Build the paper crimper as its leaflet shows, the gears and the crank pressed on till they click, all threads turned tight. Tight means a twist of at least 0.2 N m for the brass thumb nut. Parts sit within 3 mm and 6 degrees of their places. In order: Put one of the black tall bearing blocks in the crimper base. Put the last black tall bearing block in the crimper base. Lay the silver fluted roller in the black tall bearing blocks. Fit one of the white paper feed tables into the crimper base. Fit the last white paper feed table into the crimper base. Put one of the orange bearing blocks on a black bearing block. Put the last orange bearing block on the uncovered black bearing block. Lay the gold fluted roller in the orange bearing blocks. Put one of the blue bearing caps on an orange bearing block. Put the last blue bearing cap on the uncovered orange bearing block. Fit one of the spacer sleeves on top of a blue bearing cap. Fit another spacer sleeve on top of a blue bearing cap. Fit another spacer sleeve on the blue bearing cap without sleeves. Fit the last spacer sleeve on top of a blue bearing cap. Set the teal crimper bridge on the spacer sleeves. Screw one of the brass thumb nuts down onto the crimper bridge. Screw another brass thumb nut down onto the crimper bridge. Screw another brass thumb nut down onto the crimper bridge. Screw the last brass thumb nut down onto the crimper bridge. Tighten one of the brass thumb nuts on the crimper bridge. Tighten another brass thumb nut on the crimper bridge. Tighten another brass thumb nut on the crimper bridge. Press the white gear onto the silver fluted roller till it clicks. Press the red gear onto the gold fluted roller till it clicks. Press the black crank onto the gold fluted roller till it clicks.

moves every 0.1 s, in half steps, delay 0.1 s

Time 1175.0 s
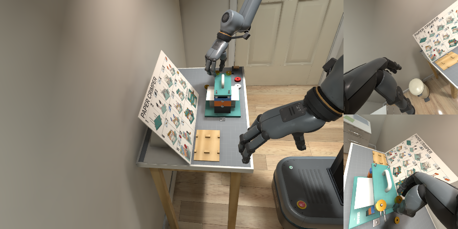C544 R527665486499600500428499430030t517523624i526570624m506570624r487540567e602558534 L538612333500600499600500491096t517513622i529394623m506393625r482393621e643583302

R501496508486394504500e473578497
R499496512480394502500e462600482
R497496508482396498500e448598451
R496500502492396497500e438590416 Le500504500
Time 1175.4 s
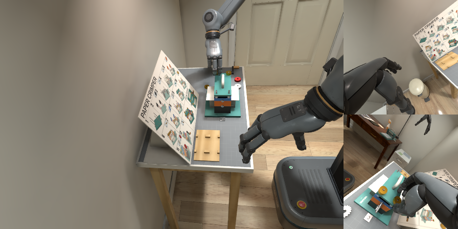C544 R527663487500599488509489401031t517523624i526570624m506570624r487540567e593576528 L538611334500600499600500491096t517513622i529394623m506393625r482393621e643583302

R496500496500404498500
R496500496502420498500
R498500498502430498500
R500502498502428504500
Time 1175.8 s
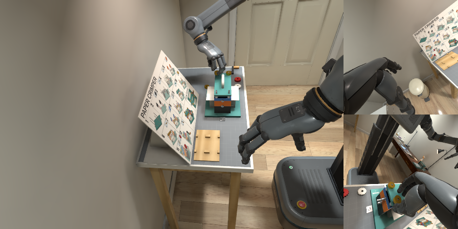C544 R527663487508599489563487424031t517523624i526570624m506570624r487540567e584588513 L538612333500600499600500491096t517513622i529394623m506393625r482393621e643583302

R502508496508414513500
R501510494510416519500e487466471
R499504494507450511500
hold
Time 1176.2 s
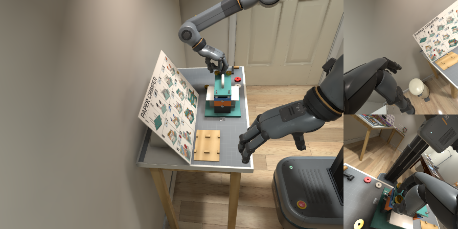C544 R527665487505600498596495471031t517523624i526570624m506570624r487540567e580591500 L538612334500600499600500491096t517513622i529394623m506393625r482393621e643583302

hold
hold
hold
hold
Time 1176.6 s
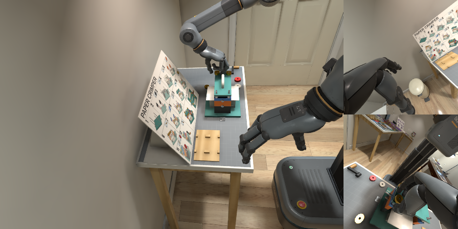C544 R527665487503600499597497478031t517523624i526570624m506570624r487540567e580591499 L538612334500600499600500491096t517513622i529394623m506393625r482393621e643583302

R502500498500500502500
hold
hold
hold
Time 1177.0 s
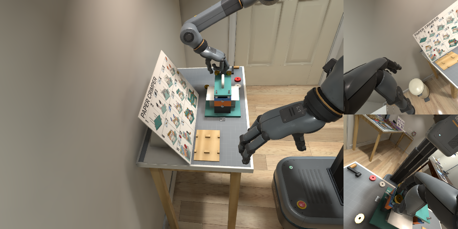C544 R527665487503600500597497478031t517523624i526570624m506570624r487540567e580590500 L538612333500600499600500491096t517513622i529394623m506393625r482393621e643583302

hold
Rt500503499i500499500m500499500
Rt500506499i500496500m500496500
hold
Ri500496500m500496500
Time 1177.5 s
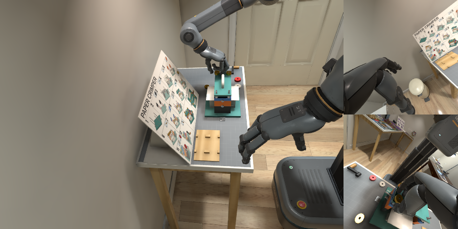C544 R527665487503600500597497478025t517526623i525568624m506568624r487540567e580590500 L538612333500600499600500491096t517513622i529394623m506393625r482393621e643583302

Rt500503500i500496500m500496500
Ri500496500m500496500
Ri500498500m500496500
Rt499500500m500501500
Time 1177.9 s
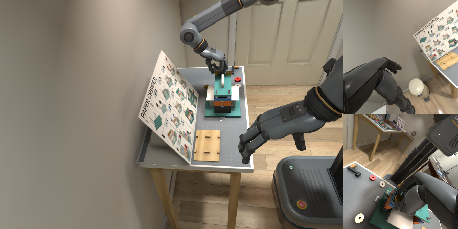C544 R527665487503600500597497478019t517529623i525565625m506564624r487540567e580590500 L538612333500600499600500491096t517513622i529394623m506393625r482393621e643583302

Rt500505499i500497499m500499499r500500499
R500500500t501510497i500495498m500496498r500500497
R500500500500502498500t501512497i500494498m500494498
R500500500497536492500t501512497i499493498r500500497
R502502502492576487500r500500497
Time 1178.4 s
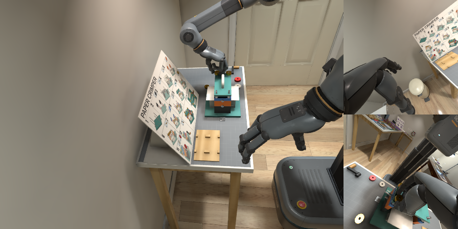C544 R527665487505600499595495468017t517530623i525564624m506563624r487540564e581592500 L538612333500600499600500491096t517513622i529394623m506393625r482393621e643583302

R504506504493596489500r500500497
R504504502495598494500r500500497
R506500499498600498500e555456631
R506500497498602500500r500501497
